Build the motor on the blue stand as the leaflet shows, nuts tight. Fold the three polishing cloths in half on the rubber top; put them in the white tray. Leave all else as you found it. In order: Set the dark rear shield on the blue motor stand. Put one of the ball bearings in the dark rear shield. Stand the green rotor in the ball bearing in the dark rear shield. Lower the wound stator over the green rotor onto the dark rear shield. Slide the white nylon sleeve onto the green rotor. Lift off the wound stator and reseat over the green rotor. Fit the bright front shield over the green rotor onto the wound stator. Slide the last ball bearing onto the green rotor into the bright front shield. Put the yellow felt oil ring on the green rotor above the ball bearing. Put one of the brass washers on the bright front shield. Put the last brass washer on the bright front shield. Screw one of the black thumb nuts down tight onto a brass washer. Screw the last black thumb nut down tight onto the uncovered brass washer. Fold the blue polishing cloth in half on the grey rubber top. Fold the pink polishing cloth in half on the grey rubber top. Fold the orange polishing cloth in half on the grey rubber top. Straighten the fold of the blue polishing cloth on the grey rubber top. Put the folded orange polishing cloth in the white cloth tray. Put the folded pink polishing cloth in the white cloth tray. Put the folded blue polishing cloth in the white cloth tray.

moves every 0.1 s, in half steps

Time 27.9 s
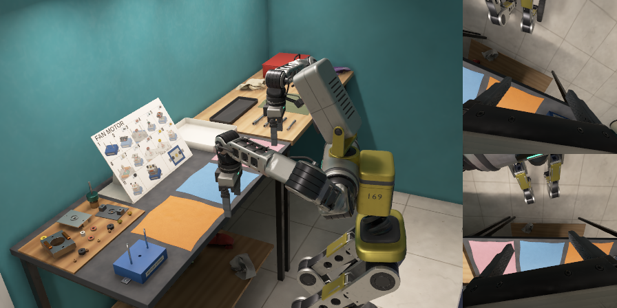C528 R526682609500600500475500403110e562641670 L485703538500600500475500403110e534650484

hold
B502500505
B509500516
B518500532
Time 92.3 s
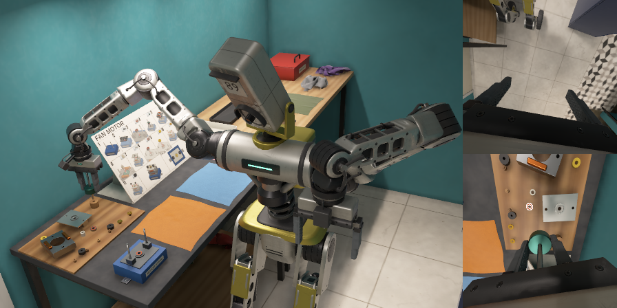C528 R360710582500600500403500525042e420623607 L537663435500600500588500453110e601610469

R547500414498514500500
R547500414498514500500
R547500414500514500500
R547500414500514500500
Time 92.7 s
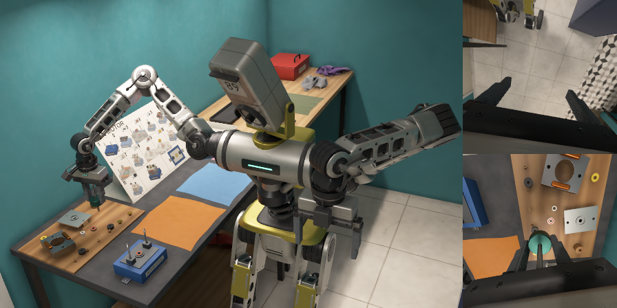C528 R370710563499600500406500535042e419619602 L537663435500600500588500453110e601610469

R547500414498514498500
R547500414498512498500
R547502416498512500500
R550506426500510500500
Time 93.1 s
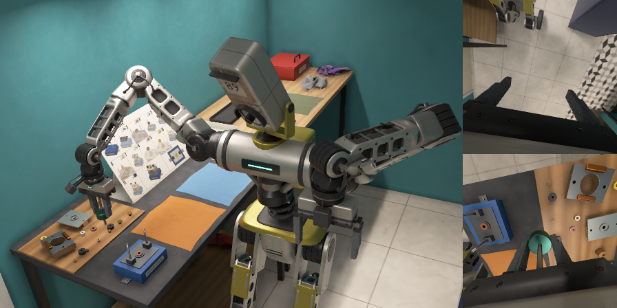C528 R380711544500600499410500544042e415617595 L537662435500600500588500453110e601610469

R553508436500508500500
R550510448
R548510458498502500500
R543510465
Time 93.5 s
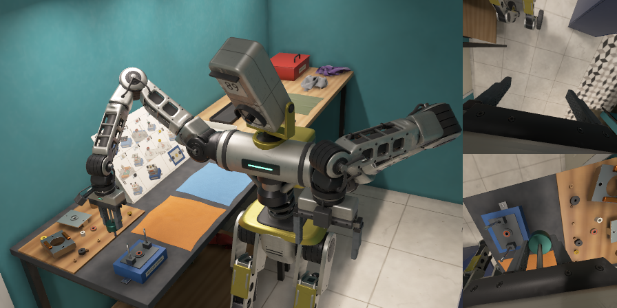C528 R391713532500600499412500547042e411616588 L537663435500600500588500453110e601610469

R538510471
R532508479
R523506484
R515502487
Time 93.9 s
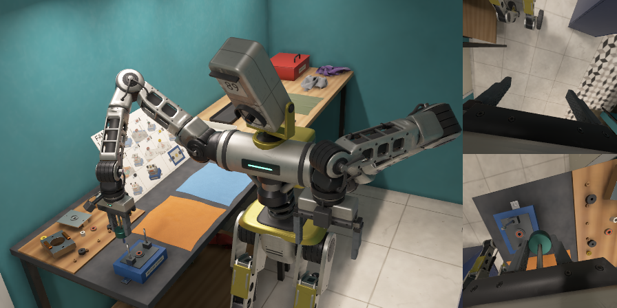C528 R398716527500600499412500547042e410616583 L537663435500600500588500453110e601610469

R511500493
R506500497
hold
hold
hold
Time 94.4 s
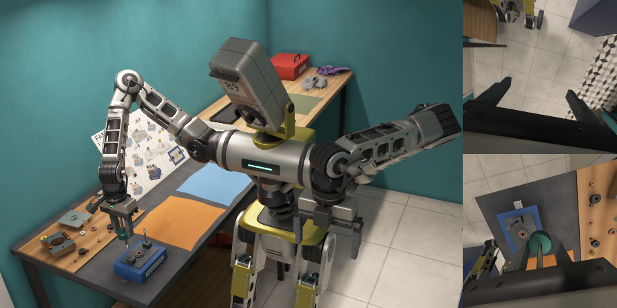C528 R400716526500600499412500547042e409616582 L537663435500600500588500453110e601610469

hold
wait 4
R511498493
R523500486
R532500483
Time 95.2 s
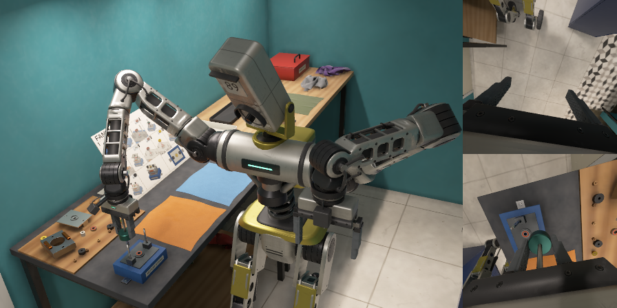C528 R402716525500600499412500547042e409615580 L537662435500600500588500453110e601610469

R534502483
R529502484e502490472
R525502486
R519504490
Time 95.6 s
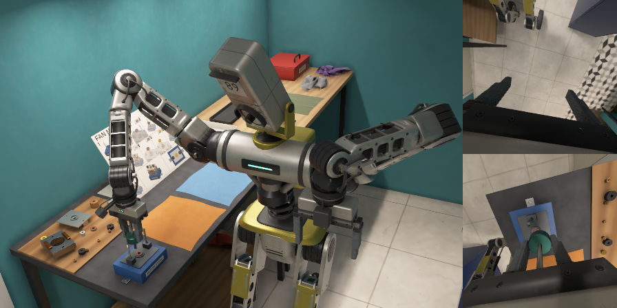C528 R409717521500600499412500547042e409613575 L537663435500600500588500453110e601610469

R513506491
R506506497
R502504498
hold
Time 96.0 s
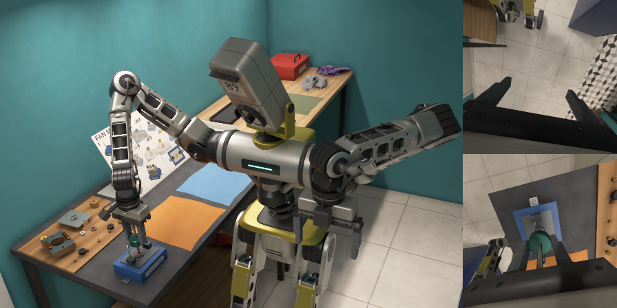C528 R410718520500600499412500547042e409613573 L537663435500600500588500453110e601610469

R500500500
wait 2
R502500502
R502502502
R500504500
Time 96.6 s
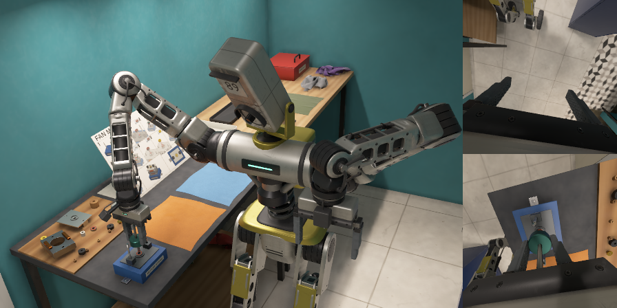C528 R410719520500600499412500547042e408614572 L537663435500600500588500453110e601610469

R500506500
R500506500
R500506500
R500504500
